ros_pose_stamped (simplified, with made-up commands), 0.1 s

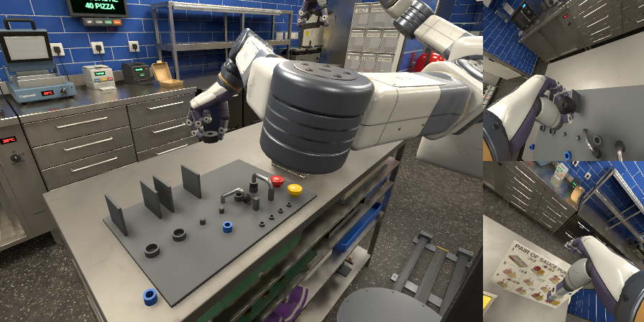R 623 -124 445, 0 0 -100, 100 0 0, 96, tips 15 -12 123, 21 106 124, 4 106 125, -13 107 122, -28 104 102. L 495 441 187, 1 0 -100, -83 -56 -1, 34, tips 15 -22 124, 24 -71 126, 7 -71 126, -10 -43 56, -22 -42 51. Base. Camera -23 786 421, 67 -59 -45, -66 -75 0
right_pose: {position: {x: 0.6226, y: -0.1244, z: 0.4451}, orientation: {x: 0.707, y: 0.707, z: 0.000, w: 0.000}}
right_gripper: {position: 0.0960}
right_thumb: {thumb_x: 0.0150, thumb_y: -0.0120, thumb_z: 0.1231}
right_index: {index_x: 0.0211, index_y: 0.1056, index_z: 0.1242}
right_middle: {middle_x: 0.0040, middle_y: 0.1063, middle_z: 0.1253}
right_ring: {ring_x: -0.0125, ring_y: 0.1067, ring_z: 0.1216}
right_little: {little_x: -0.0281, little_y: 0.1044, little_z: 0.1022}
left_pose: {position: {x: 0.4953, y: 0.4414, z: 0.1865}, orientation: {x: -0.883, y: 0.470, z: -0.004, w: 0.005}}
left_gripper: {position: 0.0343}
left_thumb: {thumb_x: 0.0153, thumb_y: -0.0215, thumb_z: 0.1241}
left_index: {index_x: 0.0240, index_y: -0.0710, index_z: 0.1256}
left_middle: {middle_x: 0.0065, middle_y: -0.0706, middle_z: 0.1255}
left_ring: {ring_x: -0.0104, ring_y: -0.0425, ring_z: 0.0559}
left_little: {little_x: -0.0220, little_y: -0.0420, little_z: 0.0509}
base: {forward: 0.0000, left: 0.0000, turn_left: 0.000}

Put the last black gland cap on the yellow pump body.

right_pose: {position: {x: 0.6227, y: -0.1249, z: 0.4450}, orientation: {x: 0.707, y: 0.707, z: 0.000, w: 0.000}}
left_pose: {position: {x: 0.4911, y: 0.3694, z: 0.1935}, orientation: {x: -0.882, y: 0.471, z: -0.001, w: 0.000}}
left_gripper: {position: 0.0197}
left_thumb: {thumb_x: 0.0164, thumb_y: -0.0398, thumb_z: 0.1199}
left_index: {index_x: 0.0222, index_y: -0.0607, index_z: 0.1234}
left_middle: {middle_x: 0.0064, middle_y: -0.0613, middle_z: 0.1228}
left_ring: {ring_x: -0.0106, ring_y: -0.0428, ring_z: 0.0557}
left_little: {little_x: -0.0213, little_y: -0.0411, little_z: 0.0517}
